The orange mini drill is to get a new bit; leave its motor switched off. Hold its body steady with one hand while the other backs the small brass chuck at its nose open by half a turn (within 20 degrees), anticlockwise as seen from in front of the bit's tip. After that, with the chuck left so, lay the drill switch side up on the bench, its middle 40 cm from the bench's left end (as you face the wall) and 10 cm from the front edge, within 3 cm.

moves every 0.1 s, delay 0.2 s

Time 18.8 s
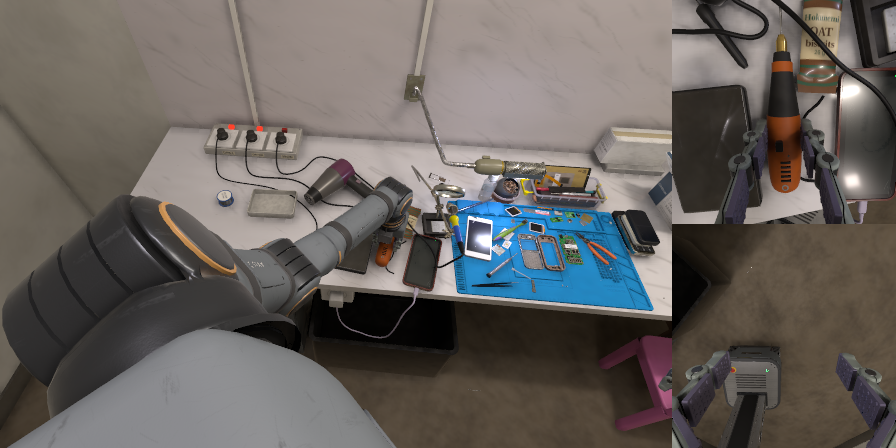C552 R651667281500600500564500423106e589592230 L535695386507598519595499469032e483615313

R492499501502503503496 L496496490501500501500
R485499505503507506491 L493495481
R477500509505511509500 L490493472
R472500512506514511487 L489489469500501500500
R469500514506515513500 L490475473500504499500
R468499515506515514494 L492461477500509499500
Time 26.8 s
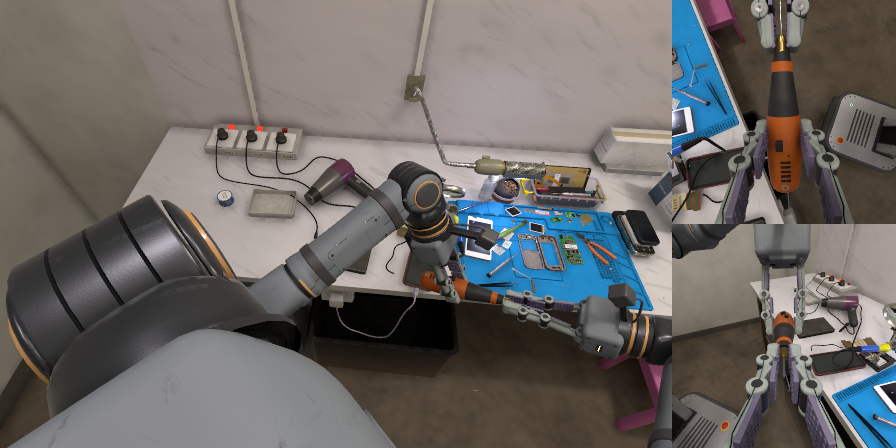C552 R578645319416529545548502588009e575601235 L556650331544587477452500412032e468622298

hold
R500499497500500500515
hold
hold
hold
R499498498500500500508 L498499500
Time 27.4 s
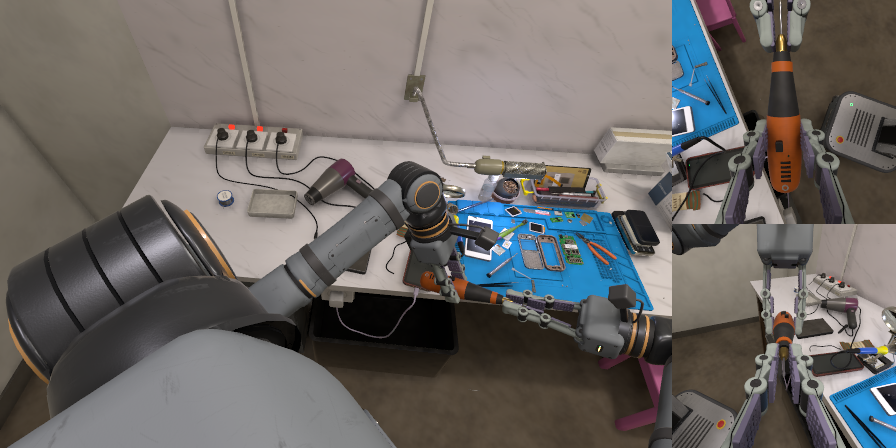C552 R579645319416530545547501588015e576600235 L556650331543587477452500412032e468622298

R503496496 L487502505
R508494493500500500516 L474507513
R515492489 L458513521500499501500
R519491487500500500520 L447518527500498502500
R522490485 L440521529500497503500
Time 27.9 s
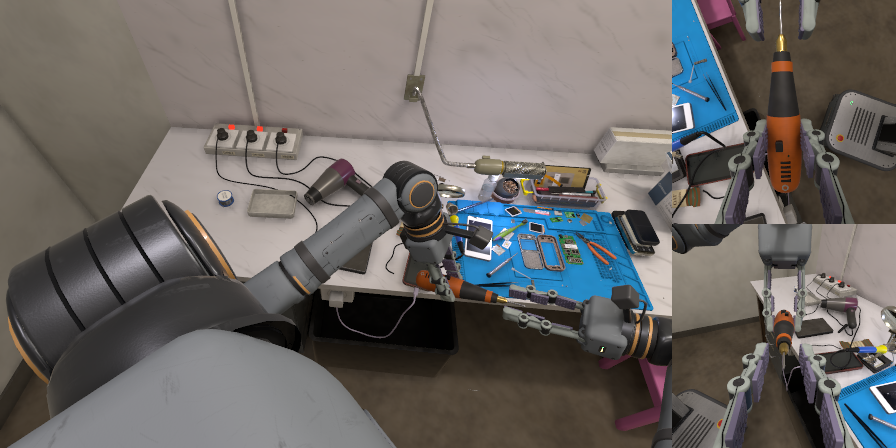C552 R580644318416530545547501588038e576600235 L553651333543587477452500412032e463621300

R523490485500500500514 L437523530500495504500
R520491486 L436523530500494506500
R517493488 L436522530500494506500
R510494491 L436521530500494507500
L436520531501493506500
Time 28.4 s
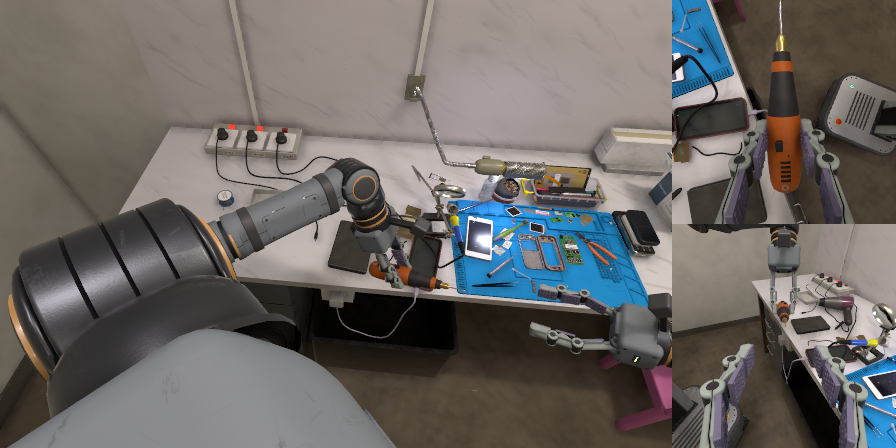C552 R589641314416530545547501588065e582597233 L531660344541589478456498410032e439607312

L435520531501493506500
L434519532502493506500
L434517532502493507500
L435516532502492507500
L435515532502492506500
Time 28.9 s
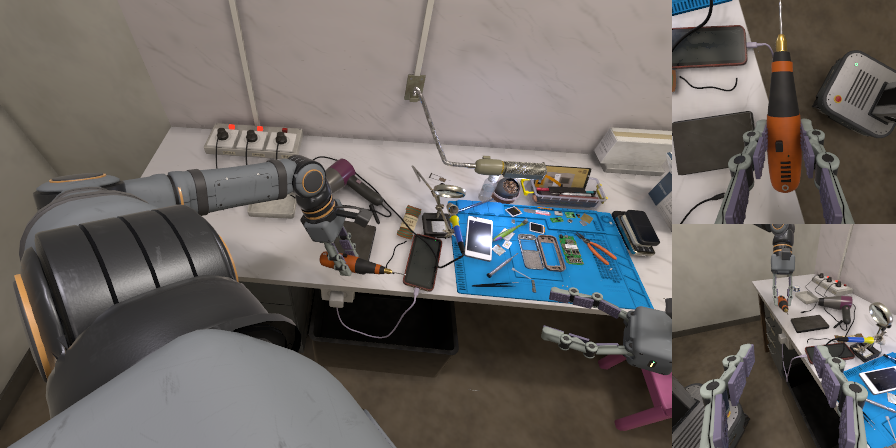C552 R591640312416530545547501588065e584596233 L506669356536592482465495406032e425586321

L435514532503492506500
L434513533503493506500
L434511533503493507500
L434510533504493507500
L434509533504492507500
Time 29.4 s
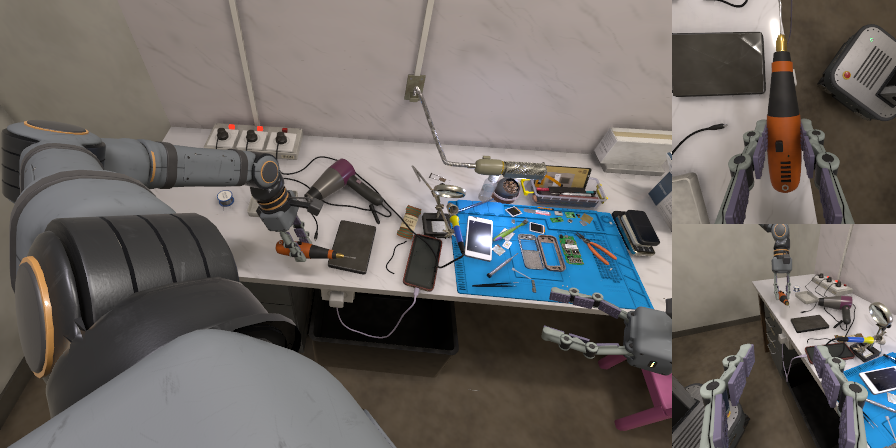C552 R591640312416530545547501588065e584596233 L480676369530595488475495403032e423573325

L435509533504492506500
L437510532504493506500
L446515526504494505500
L458522519503495505500
L474528510
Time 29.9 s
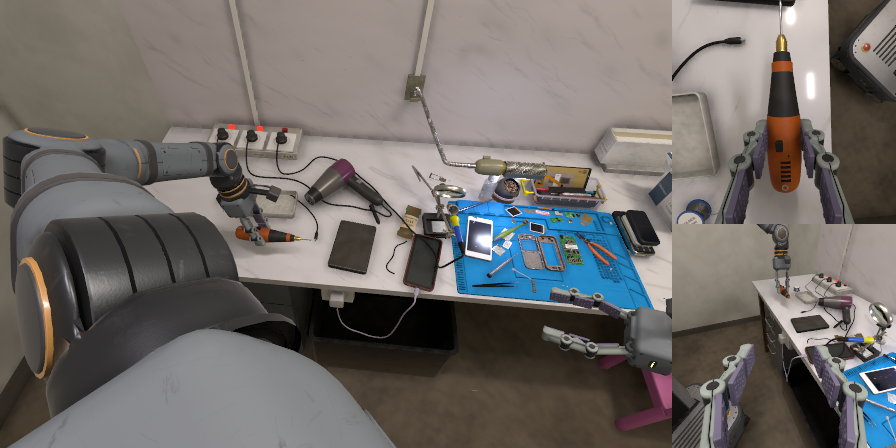C552 R592640312416530545547501588065e584596233 L452681385522597495486498401032e423579323

L488530504
L497527499
L502521497
L503512497
L502505497
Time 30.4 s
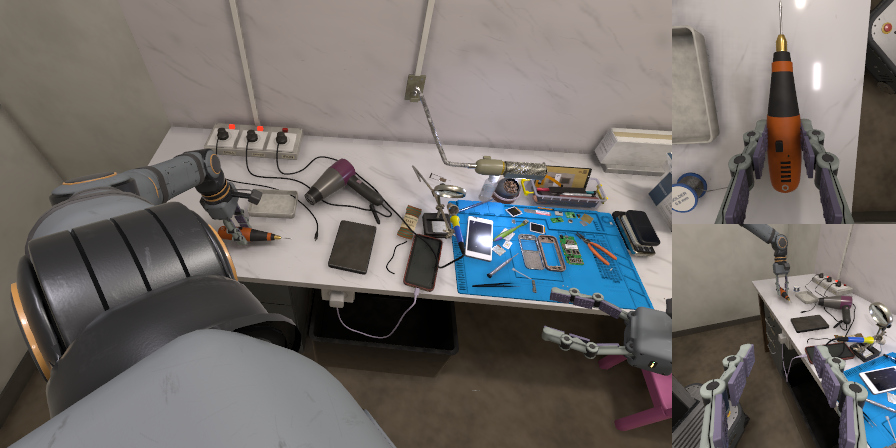C552 R592640312416530545548501588065e584596233 L443692389519598498490500400032e432593321

hold
hold
hold
hold
hold
L501497498
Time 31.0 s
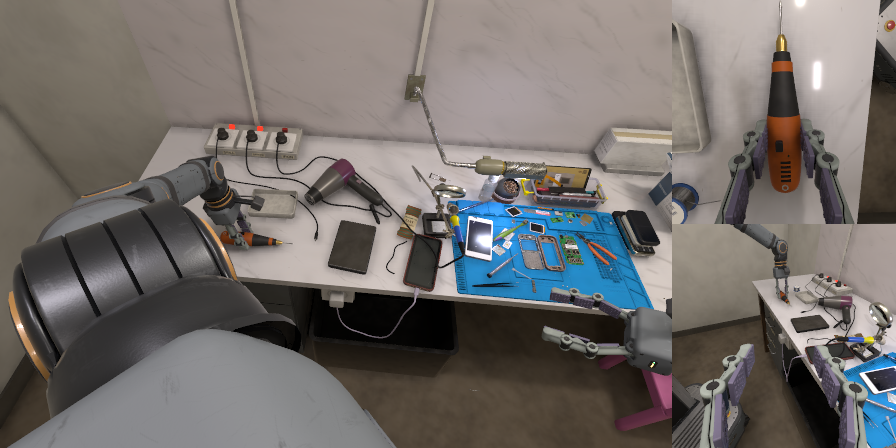C552 R592640312416530545547501588065e584596233 L443695389519598498490500401032e434594321

hold
L501497498
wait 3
L500498498500500499513
hold
hold
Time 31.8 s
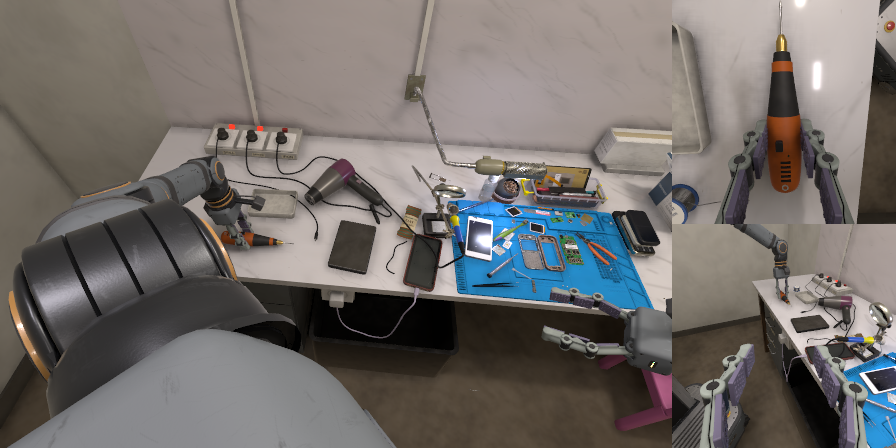C552 R592640312416530545547501588065e584596233 L444694389519598498490500401032e433594321

hold
L500495498500500500509
L500484499499500500500
L499471499498501501517
L499457499497501501500
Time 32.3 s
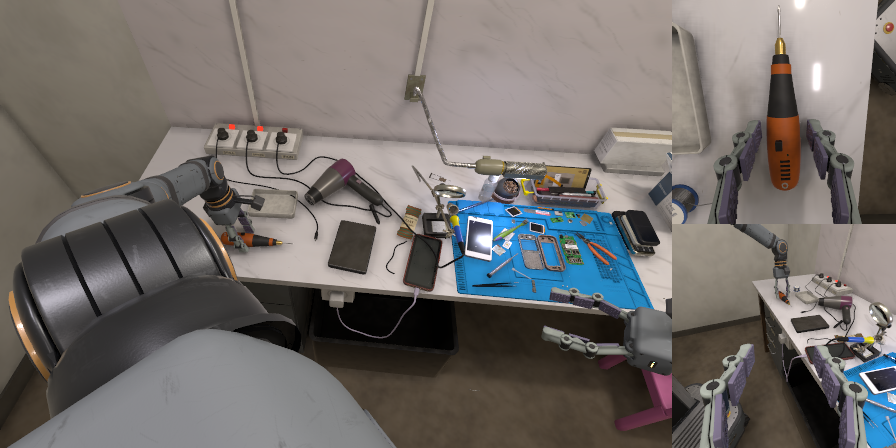C552 R592640312416530545547501588065e584596233 L444693389520598498490500400054e433593321

L499450497496501501516
L500452497495501500500
L501461496495501500500
L502474496
L501486497
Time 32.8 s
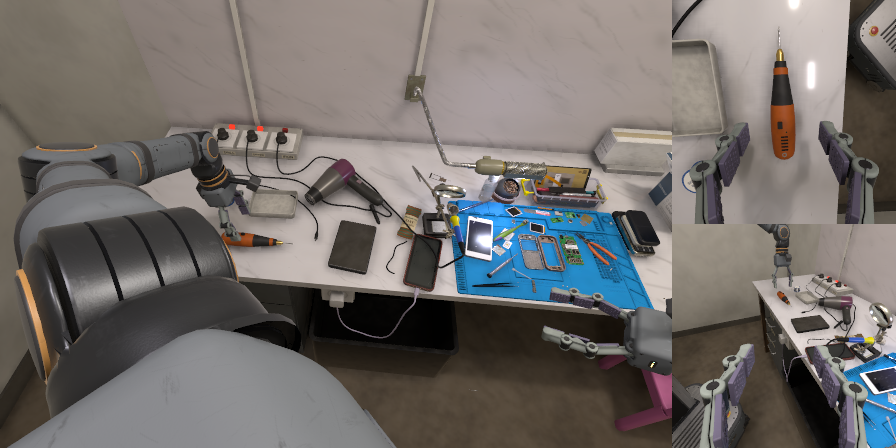C552 R592640312416530545547501588065e585596233 L443678389518598494489496401075e425580324

hold
hold
hold
hold
hold
hold
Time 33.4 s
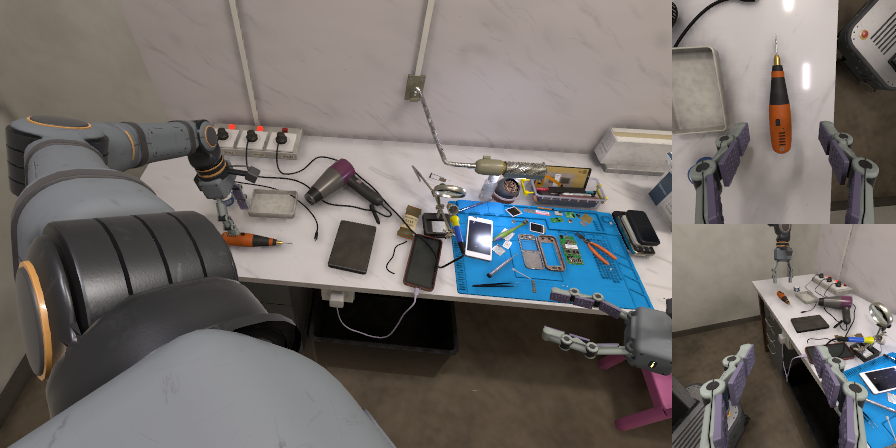C552 R592640312416530545547501588065e584596233 L444674389518598491489493401075e424573326

L499497497
hold
hold
hold
hold
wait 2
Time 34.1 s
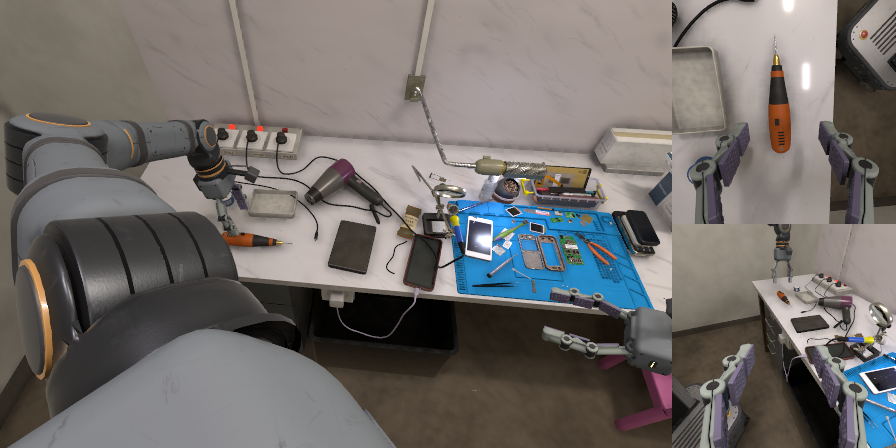C552 R592640312416530545547501588065e584596233 L444674389518598491489493401075e424572327

hold
hold
hold
hold
hold
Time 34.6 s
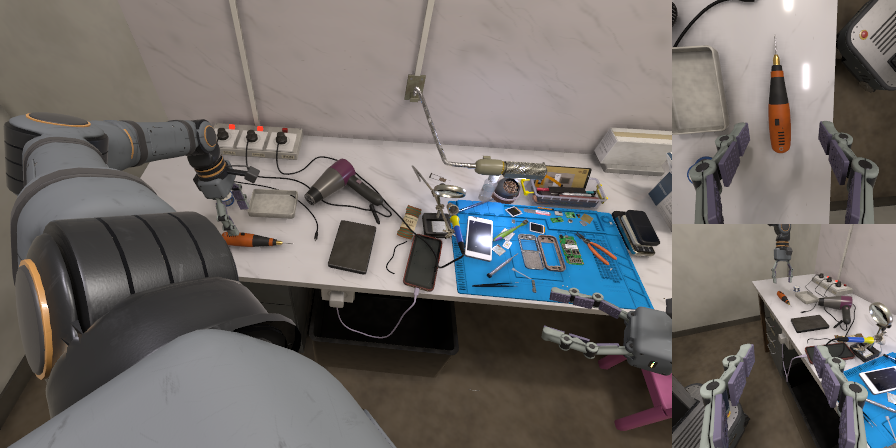C552 R592640312416530545547501588065e584596233 L444674389518598491489493401075e424572327

done
